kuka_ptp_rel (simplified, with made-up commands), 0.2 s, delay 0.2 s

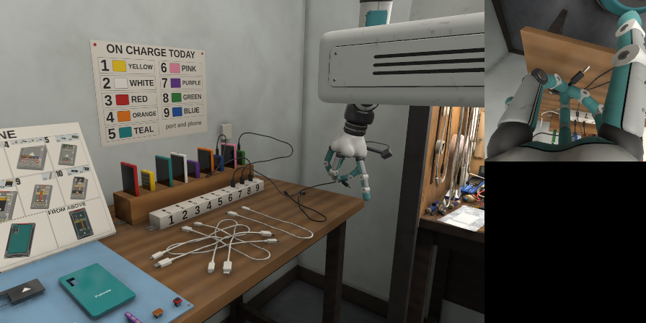R joints 51 50 121 96 9 165, 369 -314 77, 23 -3 -97, 64 75 13, 0, tips 0 -6 134, 102 -33 138, 6 6 134, -5 7 135, -101 -33 139. Torso joints 851. Base. Camera -31 560 354, 65 -72 -23, -74 -67 -1

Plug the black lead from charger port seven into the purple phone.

PTP_REL {A1 -0.28, A2 0.22, A3 -0.03, A4 6.79, A5 -0.61, A6 1.09}
SET_thumb({thumb_x 0.0, thumb_y 1.3, thumb_z -1.7})
SET_index({index_x -4.0, index_y 1.2, index_z 2.3})
SET_middle({middle_x -0.5, middle_y 0.1, middle_z -1.4})
SET_ring({ring_x 0.1, ring_y -0.9, ring_z -1.9})
SET_little({little_x 3.5, little_y 0.9, little_z 2.1})
